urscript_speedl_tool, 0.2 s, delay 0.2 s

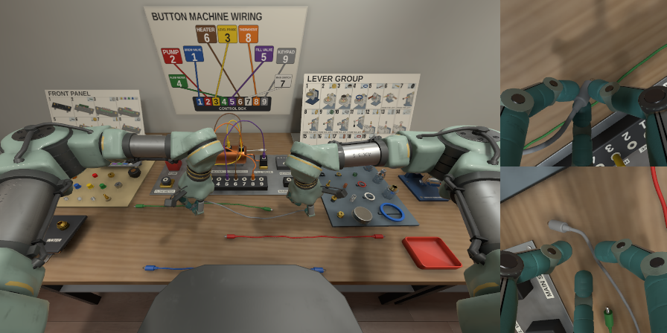R 180 482 341, 24 95 18, -75 30 -59, 24, tips 0 -21 147, 17 10 147, -17 10 147. L -176 464 321, -30 96 0, -96 -30 0, 9, tips 0 13 144, 10 -7 145, -10 -8 145. Base. Head 0 42. Camera 548, 0 68 73, 100 0 0

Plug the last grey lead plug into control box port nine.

speedl(in_tool([0.010, -0.027, 0.010, 0.00, -0.20, -0.64]), a=5) # right
rq_move(212) # right
set_thumb([0.000, 0.000, 0.000]) # right
set_index([0.000, 0.000, 0.000]) # right
set_middle([0.000, 0.000, 0.000]) # right
speedl(in_tool([0.000, 0.000, 0.000, 0.00, 0.00, 0.00]), a=5) # left
rq_move(255) # left
set_thumb([0.000, 0.000, 0.000]) # left
set_index([0.000, 0.000, 0.000]) # left
set_middle([0.000, 0.000, 0.000]) # left
set_base([0.000, 0.000, 0.00])
set_head([0.00, 0.00])
